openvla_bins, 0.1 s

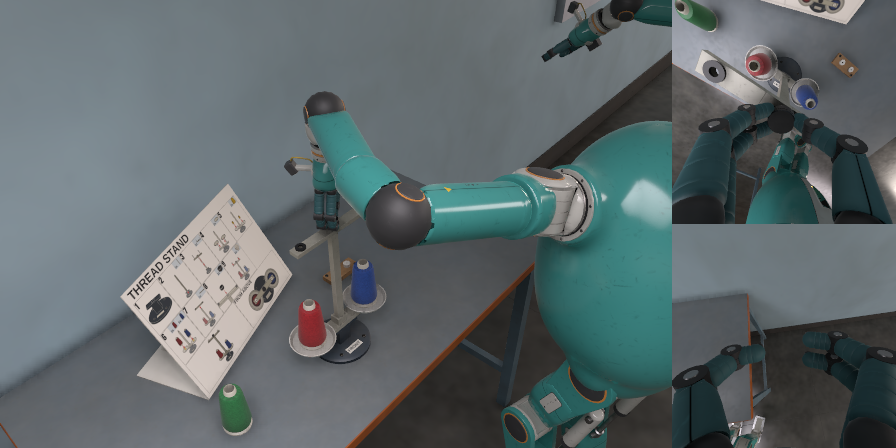R 574 -448 1608, -42 25 87, 76 -43 49, 37, tips 0 -28 129, 12 26 130, -12 26 130. L -9 -11 1205, 5 79 61, 23 -61 76, 18, tips 0 17 144, 12 -18 145, -12 -18 145. Base. Camera 1088, -5 -79 -61

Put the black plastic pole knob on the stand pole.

128 128 128 128 128 128 75 128 128 128 128 128 128 128 128 128 128 128 128 130 159 152 7 128 128 128 128 128 128 128 128 128 128 128 128
